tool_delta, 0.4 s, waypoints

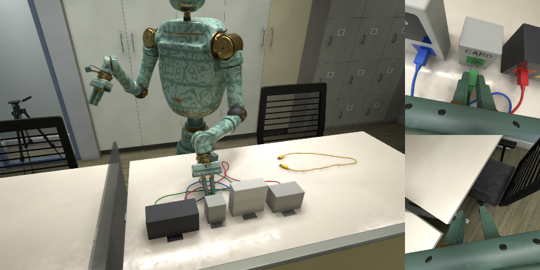R -534 412 1088, -38 77 -51, -80 0 60, 27. L 27 638 689, 14 76 -64, -97 0 -22, 14. Base. Camera 685, 0 48 88, 100 0 0

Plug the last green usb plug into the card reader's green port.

R500500500 L507500507500501500486 B500500500
